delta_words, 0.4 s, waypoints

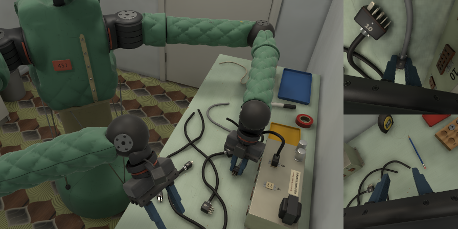R 0 595 329, 42 81 -41, -70 0 -72, 49. L 216 755 584, -12 98 -17, 82 0 -57, 18. Camera 771, 0 66 75, 100 -1 0

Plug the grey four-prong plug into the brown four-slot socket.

R right 0 L left 5 up 10 near 4 tipaway 0 close 18
